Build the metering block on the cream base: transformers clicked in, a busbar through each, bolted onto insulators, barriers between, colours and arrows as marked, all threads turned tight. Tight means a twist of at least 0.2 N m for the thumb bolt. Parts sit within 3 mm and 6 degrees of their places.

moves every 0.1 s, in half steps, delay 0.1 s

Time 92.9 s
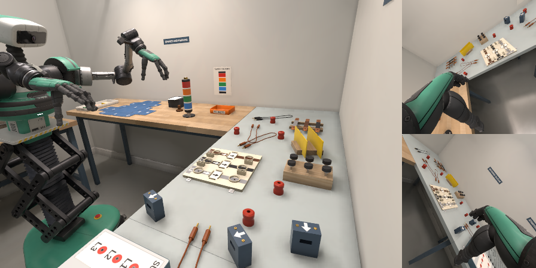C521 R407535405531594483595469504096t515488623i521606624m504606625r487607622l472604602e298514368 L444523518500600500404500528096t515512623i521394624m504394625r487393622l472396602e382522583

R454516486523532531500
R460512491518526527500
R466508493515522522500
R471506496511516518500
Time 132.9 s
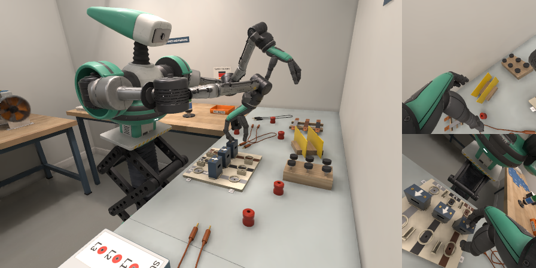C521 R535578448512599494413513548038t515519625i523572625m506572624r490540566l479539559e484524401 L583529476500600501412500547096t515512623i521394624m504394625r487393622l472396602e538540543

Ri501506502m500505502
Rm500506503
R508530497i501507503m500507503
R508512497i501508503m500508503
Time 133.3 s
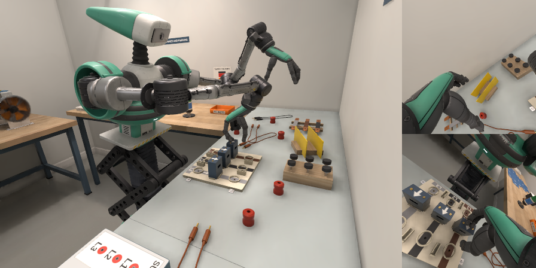C521 R535579448510599495413512548036t515519625i524570623m506570624r490540566l479539559e484525401 L582530476500600501412500547096t515512623i521394624m504394625r487393622l472396602e538540543

R508490497i500509503m500508503
R505472497i500509502m500508502
R500460500498500496500i500505501e497474495
R496468502i500497499m500498499
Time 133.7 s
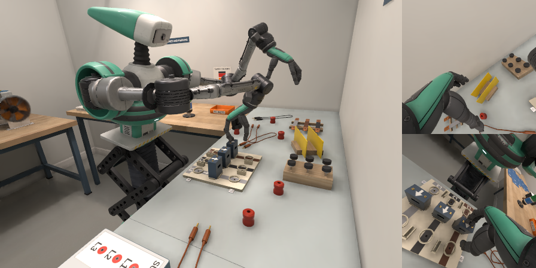C521 R536576448511599494413513548044t515519625i524578627m506578627r490540566l479539559e484524401 L583530476500600501412499547096t515512623i521394624m504394625r487393622l472396602e538540543

Ri500495499m500496499
Rm500495499
hold
R501500499
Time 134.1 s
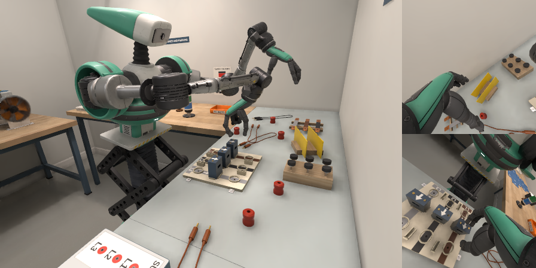C521 R536572448513599493413514548041t515519625i524575626m506576626r490540566l479539559e484521400 L583530476500600501412500547096t515512623i521394624m504394625r487393622l472396602e538540543

hold
R498500487500508500500i500499500
R498504463501520501500
R496510432503534503500
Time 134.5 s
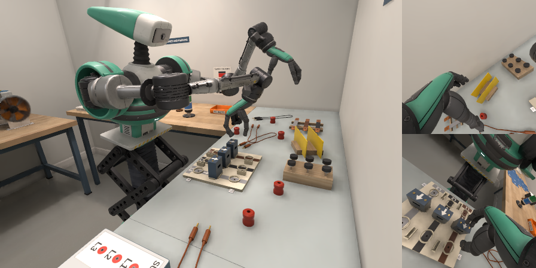C521 R536572447512599493414514550040t515519625i524575626m506574625r490540566l479539559e483521399 L583530476500600501412500547096t515512623i521394624m504394625r487393622l472396602e538540543

R495514404503548503500e459510426
R494516384504558504500e446508417
R493516376504562504500e436510419
R493518376504564504500e434514427
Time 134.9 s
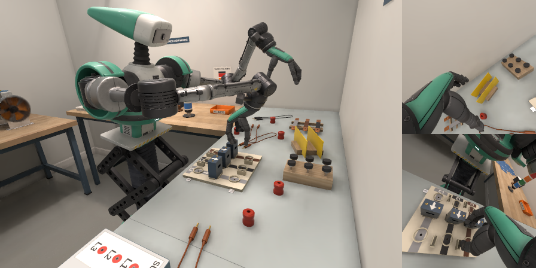C521 R535575429508599492433511574040t515519625i524574626m506574625r490540566l479539559e475523386 L583530476500600501412500547096t515512623i521394624m504394625r487393622l472396602e538540543

R493518376506564503500e433512434
R492518374506566503500e432512441
R493518373504566501500e435512450
R493516373506564500500e437510457
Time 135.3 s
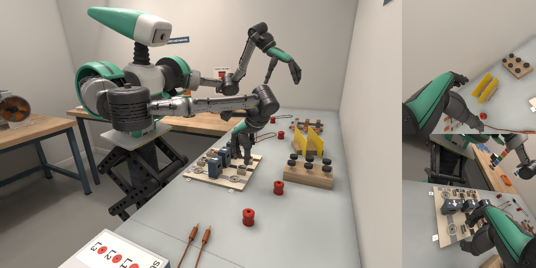C521 R533579403502600494473506596040t515519625i524574626m506574625r490540566l479539559e462525372 L583530476500600501412500547096t515512623i521394624m504394625r487393622l472396602e538540543

R492518374506564500500e441510464
R492518377504562498500e446508470
R494516384504560498500
R493512403504550498500
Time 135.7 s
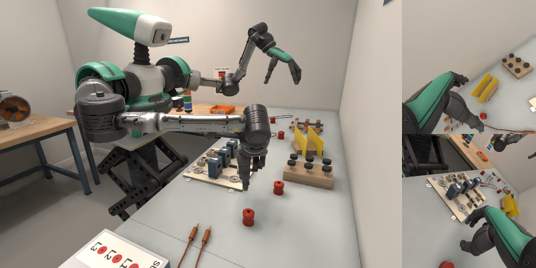C521 R531582378500600498519502598040t515519625i524574626m506574625r490540566l479539559e450527364 L583530476500600501412500547096t515512623i521394624m504394625r487393622l472396602e538540543

R493510427501538499500
R498504455500524497500
R499502480
R500500497500502500500
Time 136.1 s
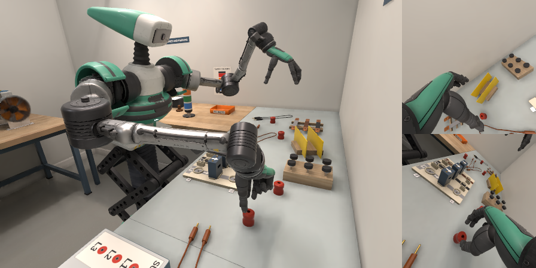C521 R530584362500600500546500589040t515519625i524574626m506574625r490540566l479539559e444529362 L583530475500600501412500547096t515512623i521394624m504394625r487393622l472396602e538540543

hold
hold
R500500500
R500502500
R500516500
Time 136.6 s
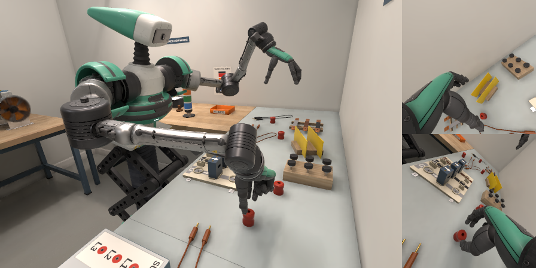C521 R530584361500600500547500588040t515519625i524574626m506574625r490540566l479539559e444529362 L583530476500600501412500547096t515512623i521394624m504394625r487393622l472396602e538540543

R500532497
R501540496
R501536496
R500522500
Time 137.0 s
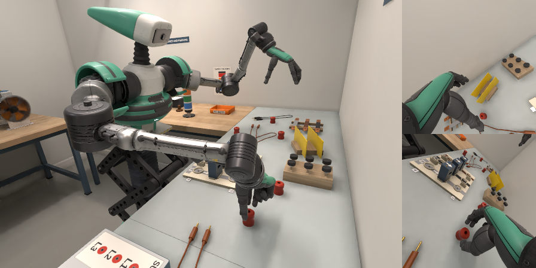C521 R530590360500600500547500588040t515519625i524574626m506574625r490540566l479539559e445531362 L583530476500600501412500547096t515512623i521394624m504394625r487393622l472396602e538540543

hold
hold
hold
R500500500t500506500i500493500m500494500
Rt500512500i500488500m500488500
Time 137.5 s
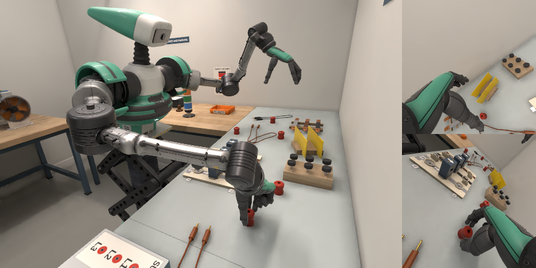C521 R530593360500600500547500588040t515519625i524574626m506574625r490540566l479539559e445533363 L583530476500600501412500547096t515512623i521394624m504394625r487393622l472396602e538540543

Rt500504499i500497499m500498499
Rt501510498i499495498m500496498r500501498l500500499
Rt501515496i499493498m500494498r500500497l500500497
Rt502517496i499490498m500491498l501500497
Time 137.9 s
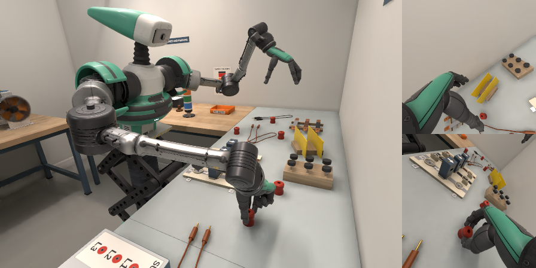C521 R530593360500600500547500588026t515527624i524567625m506568625r490540566l479539559e445533363 L583530476500600501412500547096t515512623i521394624m504394625r487393622l472396602e538540543

R500488503500498500500t501513496i499492498m500493498r500500497
R500470508r500500497l501501498e498480496
R502460531500490500500t501514496l500500498
R505466566500476500500r500500497l500500498
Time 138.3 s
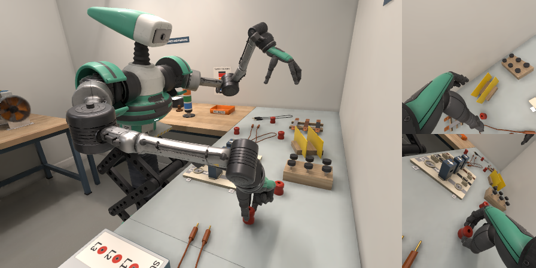C521 R531590361500600500546500589022t515528624i524565625m506566625r490540562l479540556e445531363 L583530475500600501412500547096t515512623i521394624m504394625r487393622l472396602e538540543

R508478602499464501500l500500498
R512486621499458501500t502515496m499493498r500501497l500501498
R511488628500454500500i499492498l500501498e541494520
R511490631501454501500r500501498l500501498e548494527
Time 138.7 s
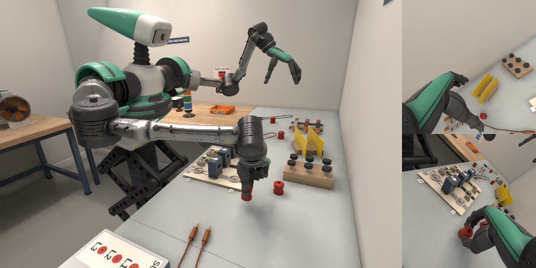C521 R532585379500600499526501597022t515528624i524565625m506566625r490540559l479540553e448529364 L583530476500600501412500547096t515512623i521394624m504394625r487393622l472396602e538540543

R510488633501454501500t502516496r500501498e556494534
R510490633500454500500e560498541
R511490625500456500500e561498546
R511496617500460500500r499502499l500501499e561502552
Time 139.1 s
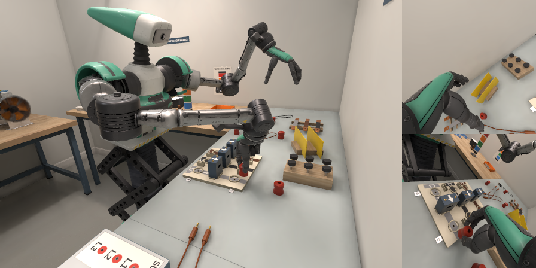C521 R535583406500600499493501600022t515529624i524565625m506566625r490541557l478541552e459528370 L583530475500600501412500547096t515512623i521394624m504394625r487393622l472396602e538540543

R508508587501470501500e545508543
R504524549501482501500e526512528
R501530517
R500516503501498499500
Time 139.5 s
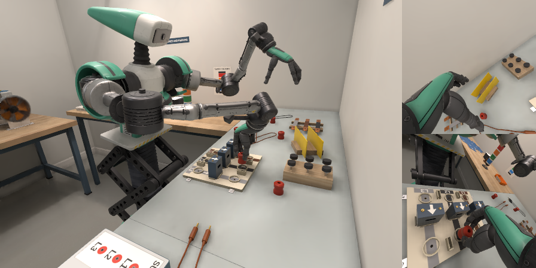C521 R537585424499600499471501596022t515529624i524566625m506566625r490543556l478542551e469530379 L583530476500600501412500547096t515512623i521394624m504394625r487393622l472396602e538540543

hold
hold
hold
R500506500501500499500
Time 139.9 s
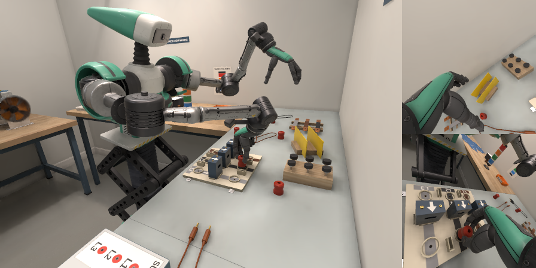C521 R537587425500600500470500595022t515529624i524565625m506566625r490543556l478542551e469531379 L583530476500600501412500547096t515512623i521394624m504394625r487393622l472396602e538540543

R501514499504500498500t501515496m500493497
R500518497
R499514499
R500508500
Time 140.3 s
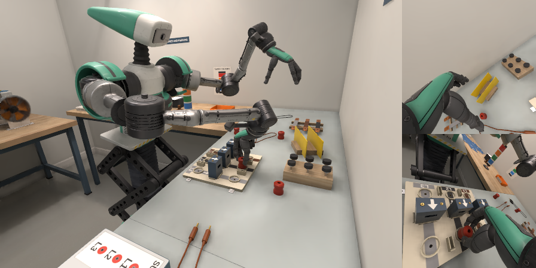C521 R537590425501600502470499595022t515529624i524565625m506566625r490543556l478542551e469532379 L583530476500600501412500547096t515512623i521394624m504394625r487393622l472396602e538540543

hold
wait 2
Rt500508498i499496499m500497499
Rt500499500i500499500m500499500
Ri500501500m500501500
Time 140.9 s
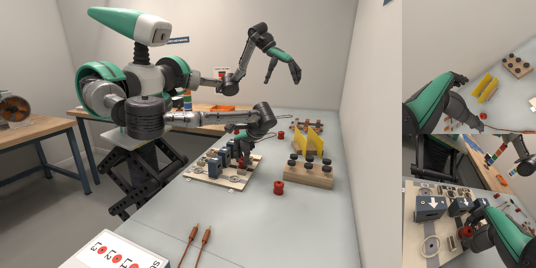C521 R537590425501600502470499595022t515529624i524565625m506566625r490543556l478542551e469533380 L583530476500600501412500547096t515512623i521394624m504394625r487393622l472396602e538540543

Rt500499500i500502500m500502500
Rt500499500i500503500m500503500
Rt500498500i500503500m500503500
Rt500493500i500506500m500506500r500498504l500498503
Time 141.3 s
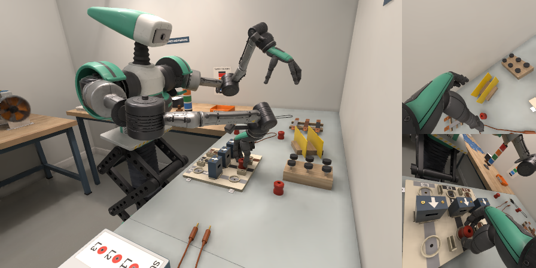C521 R537591425501600502470499595027t515526624i524568625m506568625r490543556l478542551e469533380 L583530476500600501412500547096t515512623i521394624m504394625r487393622l472396602e538540543

Rr500499504l500499503
Rm501503500r500498507l501498506
Rl501500504
R500486500r500500504l500500503
